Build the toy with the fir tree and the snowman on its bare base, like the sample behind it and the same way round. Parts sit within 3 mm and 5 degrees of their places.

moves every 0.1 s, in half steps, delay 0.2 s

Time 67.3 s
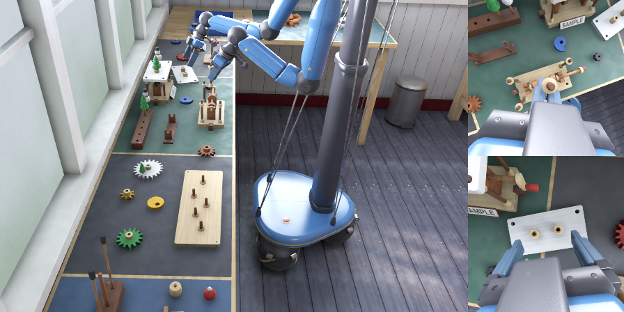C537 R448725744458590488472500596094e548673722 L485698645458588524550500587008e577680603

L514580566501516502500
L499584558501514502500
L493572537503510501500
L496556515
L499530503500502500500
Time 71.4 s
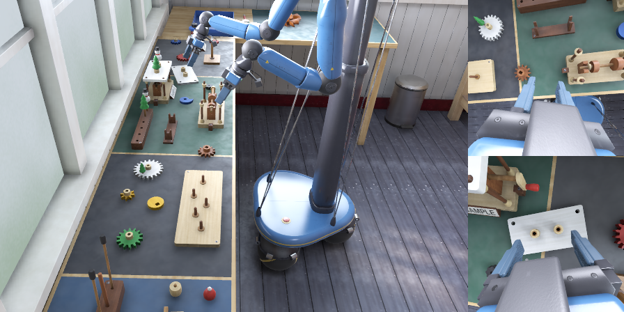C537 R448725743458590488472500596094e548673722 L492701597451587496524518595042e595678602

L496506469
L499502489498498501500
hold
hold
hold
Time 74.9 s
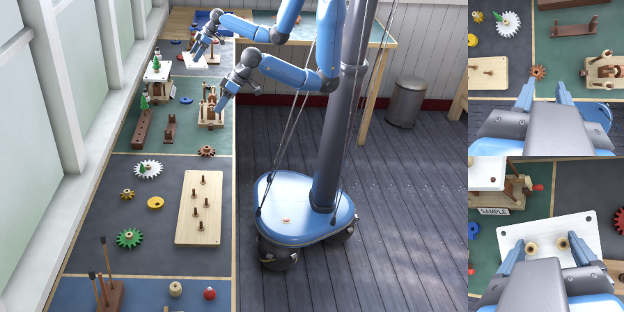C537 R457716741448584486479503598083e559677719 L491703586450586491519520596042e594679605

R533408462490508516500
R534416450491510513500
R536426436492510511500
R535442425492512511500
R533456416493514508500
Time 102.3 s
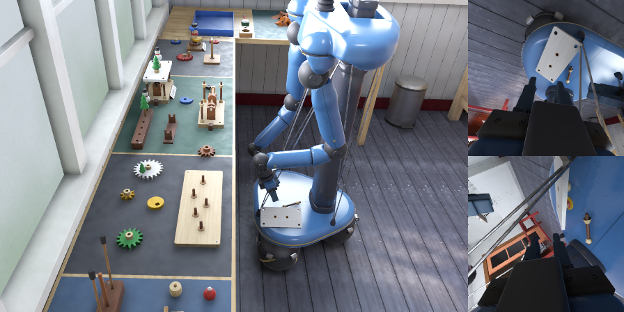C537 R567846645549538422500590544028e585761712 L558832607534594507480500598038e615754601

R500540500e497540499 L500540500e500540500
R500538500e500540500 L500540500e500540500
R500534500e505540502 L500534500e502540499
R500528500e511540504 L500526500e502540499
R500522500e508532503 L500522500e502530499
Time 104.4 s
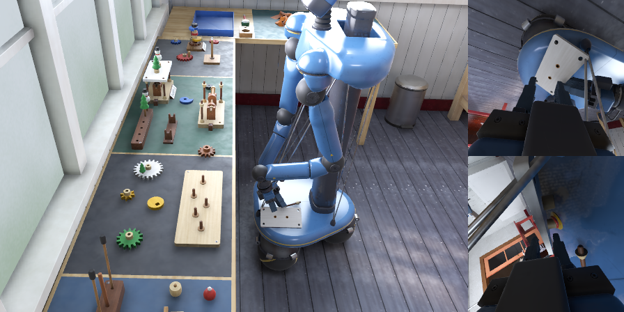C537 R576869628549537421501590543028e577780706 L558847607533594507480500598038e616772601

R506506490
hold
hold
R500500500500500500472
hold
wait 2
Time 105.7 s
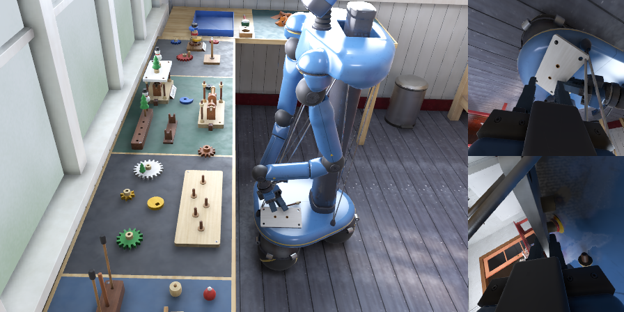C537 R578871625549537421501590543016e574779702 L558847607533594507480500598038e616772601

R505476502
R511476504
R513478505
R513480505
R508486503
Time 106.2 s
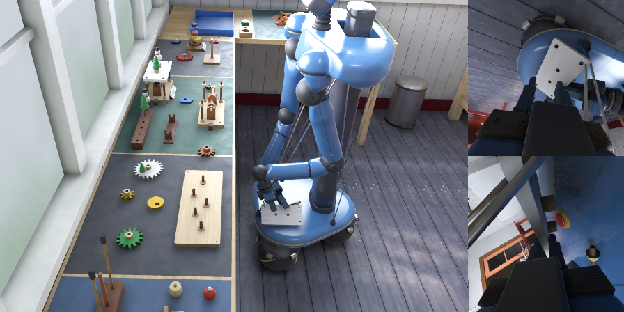C537 R579866626549538421501590543016e580780709 L558847607533594507480500598038e616772601

hold
hold
hold
hold
R485494516502506495500
R470488534506512488500
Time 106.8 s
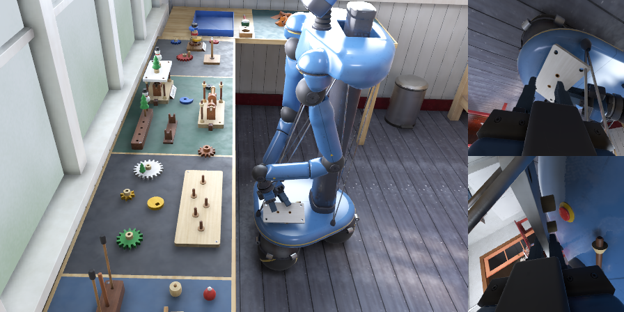C537 R581863626549537421501590543016e583780713 L558847607534594507480500598038e616772601

R464474555512510483500
R461462567518502482500
R459464573525494488500
R459472571531490496500
R457480567534492506500
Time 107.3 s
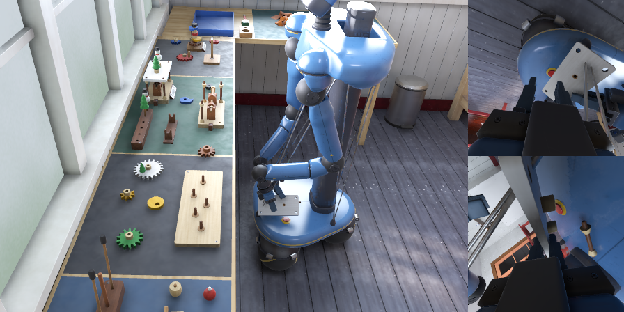C537 R573858638549539422513585551016e590779717 L558847607533594507480500598038e616772601

R453486565533494513500
R452488565530496517500
R450486566528500517500
R452486565527500520500
R453486565528500522500
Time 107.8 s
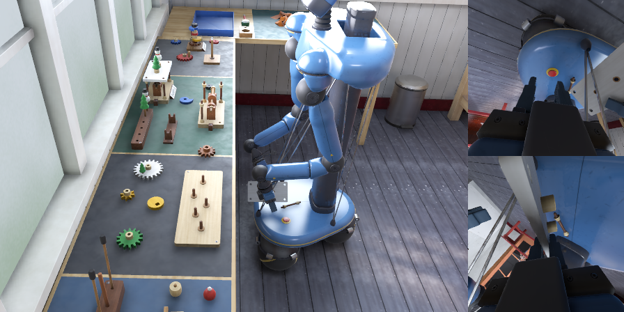C537 R561853657550563440505566575016e598778716 L558847607534594507480500598038e616772601

R457484567528502522500
R465482570528502522500
R476482574530502521500
R485480576531504518500
R500480578533504513500
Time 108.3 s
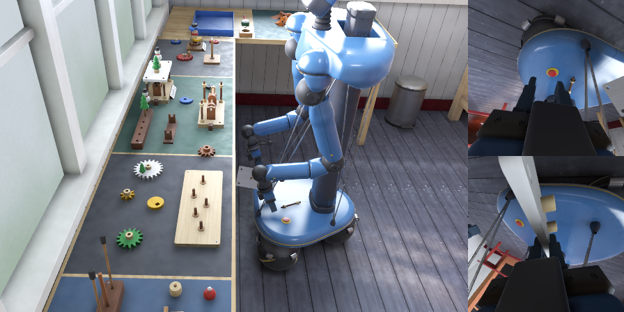C537 R549848675534585459496545589016e604776715 L558847607534594507480500598038e616772601

R513482578535504508500
R527482576534506501500
R537482569532506498500
R536486552525506497500
R528490535518504496500
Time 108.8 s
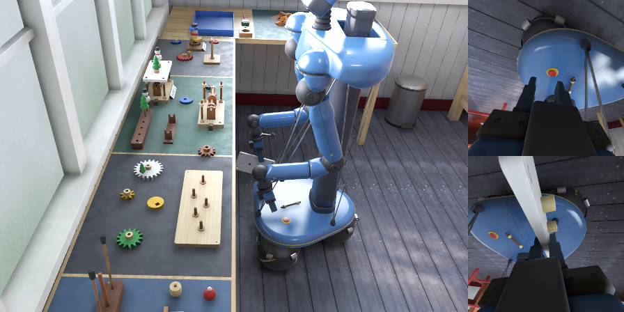C537 R550843696524596486497515599016e614773714 L558847607534594507480500598038e616772601

R513494518510502497500
R504498505
R502500499502500499500
hold
hold
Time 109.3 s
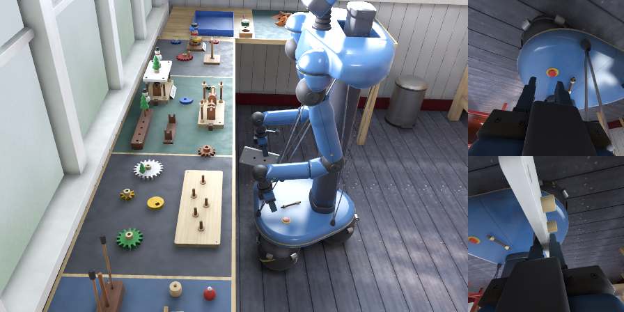C537 R556841705526597499501501600016e619771714 L558847607534594507480500598038e616772601

L504516522505498496492
L511534546511496490500
L522546565515492484500
L531550578516490477500
L542548584516486473500
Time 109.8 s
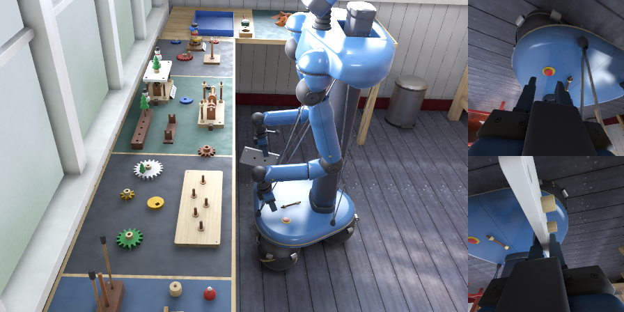C537 R556841705526596500501500600016e619771715 L559851612537592511479497598033e613773599

L551544582514484469500
L557540577509482467500
L561532571505482464500
L552522553501484471500
L538512533499488479500
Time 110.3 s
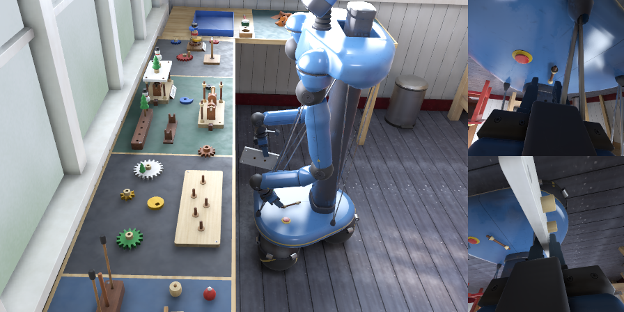C537 R556841705526596500501500600016e619771715 L571864634557578527465494593030e601777593

L519506517501494488500
hold
L500500500500498500500
hold
hold
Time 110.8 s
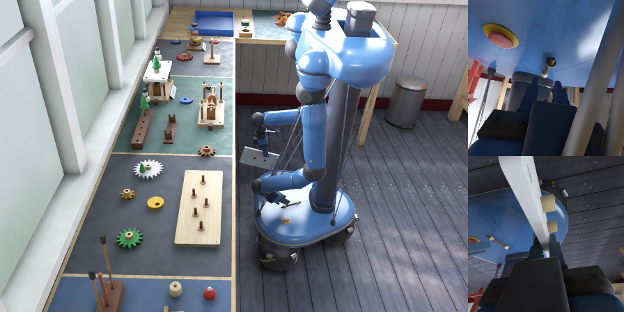C537 R556841705526596500501500600016e619771715 L580867642567567532457500590030e595778593

L512512507500504500500
L527526514502506499500
L533532518502504499500
L533532518500502500500
L526524512
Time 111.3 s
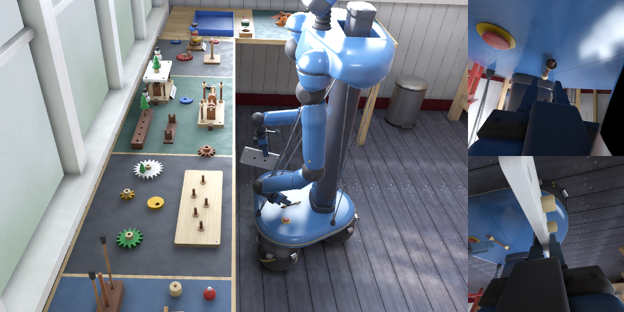C537 R556841705526596500501500600016e619771715 L583870644568567531458500591030e593778593

L517516507
L512512506
L509510505
hold
hold
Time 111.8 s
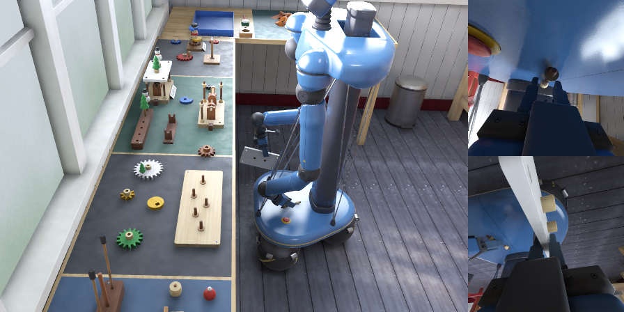C537 R556841705526596500501500600016e619771715 L589877647568567530459500591030e589779593

L500500500500500500470
hold
hold
hold
hold
hold
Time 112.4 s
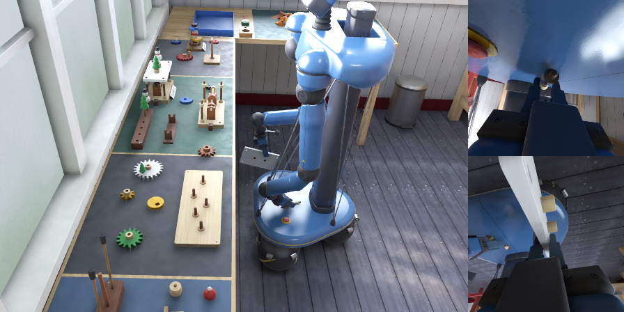C537 R556841705526596500501500600016e619771715 L590877647568567530459500591016e589779593

hold
hold
L497488499
L494476496
L489474496
L487474495
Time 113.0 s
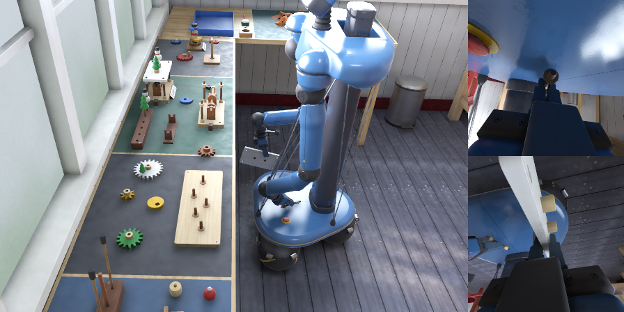C537 R556841705526596500501500600016e619771715 L589876647568567530459500591008e590779592

L488480494
L494490496
hold
hold
hold
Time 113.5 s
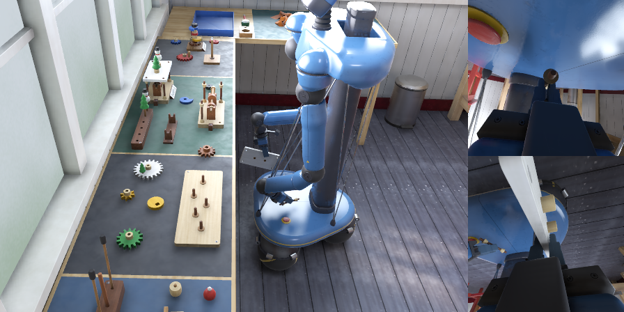C537 R556841705526596500501500600016e619771715 L587871646568567530459500591008e593778591

R500496500 L498498501
R500494500 L500496500
L500496500
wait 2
L477500493504504509500
L453500485506506517500
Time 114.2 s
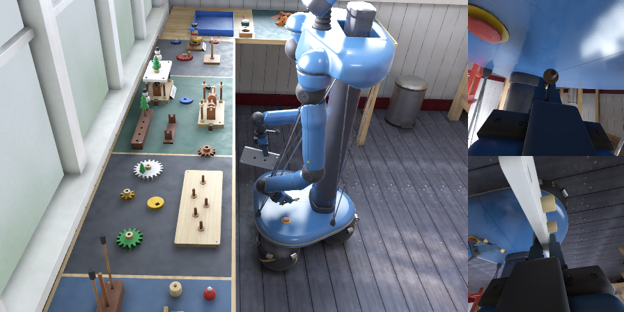C537 R556841705526596500501500600016e619771715 L587870646568567530459500591008e593778591

L436494469505508524500
L429486454502512528500
L434478441498514528500
L443470432494514525500
L457462425490514520500
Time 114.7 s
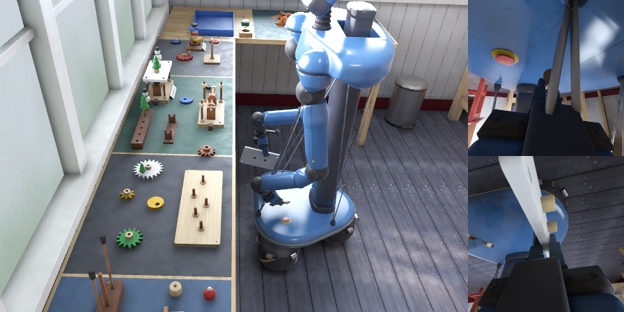C537 R556841705526596500501500600016e619771715 L572868638556578529467489594008e598777593

L469456422486512518500
L481452423485510514500
L490450427485508510500
L497458444487504504500
L502470462487502502500
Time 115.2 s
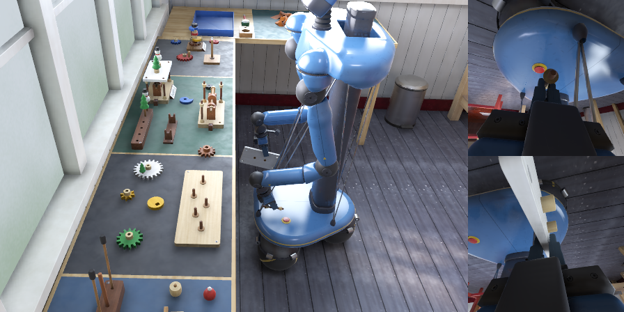C537 R556841705526596500501500600016e619771715 L562856617544588515479494598008e608775597

L501484479
L501494493
hold
hold
hold
R500496500e499492498 L500496500e500492500
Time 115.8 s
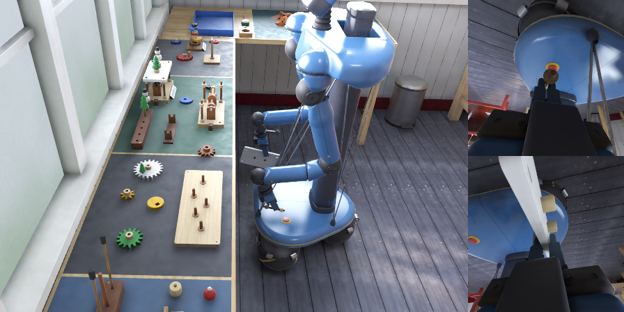C537 R556841705526596500501500600016e619771715 L562851610543590509480500598008e613773600

R500490500e499486498 L500490500e500486500
R498482501e499482498 L500484500e500482500
R500476500e502478499 L500478500e500478500
R500470500e502472499 L500472500e500472500
R500466500e502466499 L500466500e500466500
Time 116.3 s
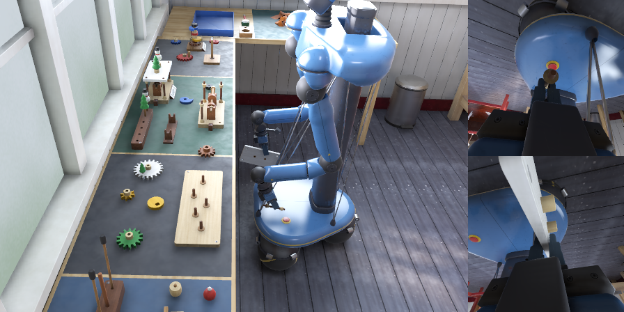C537 R556838705526596500501500600016e619769714 L562848610543590509480500598008e612771600

R500460500e502462499 L500460500e502460499
R500454500e502458499 L500454500e502458499
R500448500e502458499 L500450500e504458500
R500452500e502460499 L500454500e502458499
R500458500e502460499 L500458500e502460499
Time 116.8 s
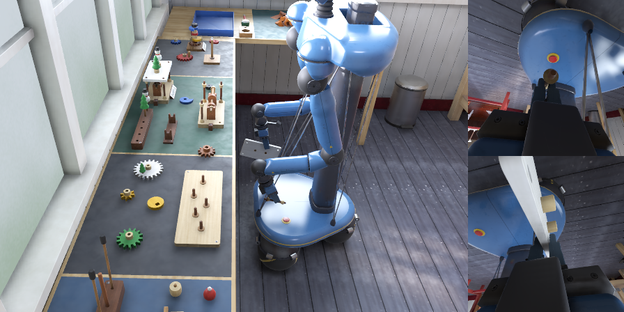C537 R556827705526596500501500600016e619759714 L562837610543590509480500598008e613761600

R500460500e500460500 L500460500e500460500
R500460500e500460500 L500460500e500460500
R500460500e500460500 L500460500e500460500
R500458500e500460500 L500460500e500460500
R500460500e500460500 L500462500e500460500
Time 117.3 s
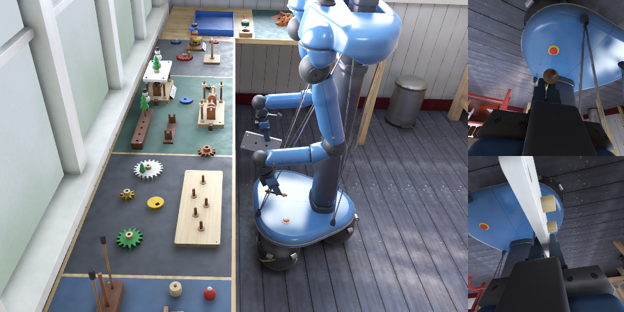C537 R556815705526596500501500600016e619748714 L562825610543590509480500598008e613750599

R500460500e500460500 L500460500e500460500
R500460500e500460500 L498460501e500460500
R500458500e500460500 L500458500e500460500
R500458500e500460500 L500460500e500460500
R500460500e500460500 L500462500e500460500
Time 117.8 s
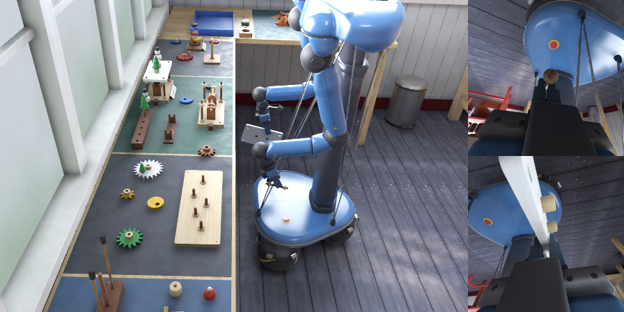C537 R556804705526596500501500600016e619736714 L562814610543590509480500598008e613739599

R500462500e500460500 L500462500e500460500
R500458500e500460500 L500458500e502460499
R498456501e500460500 L500458500e502460499
R500458500e500460500 L500460500e500460500
R500460500e500460500 L500462500e500460500
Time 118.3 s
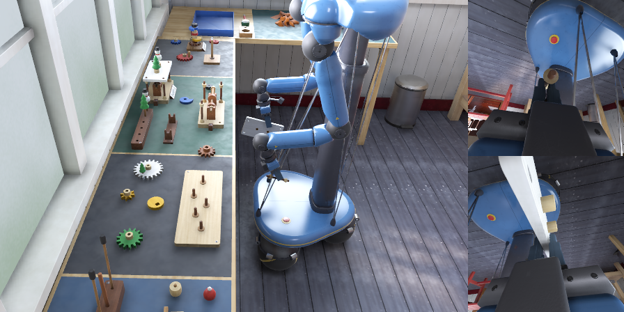C537 R556792705526596500501500600016e619725714 L562803610543590509480500598008e613728599

R500462500e500460500 L500462500e500460500
R500462500e500460500 L500462500e500460500
R499458498e500460500 L500458500e502460499
R499458498e500460500 L500458500e500460500
R500460500e500460500 L500462500e500460500
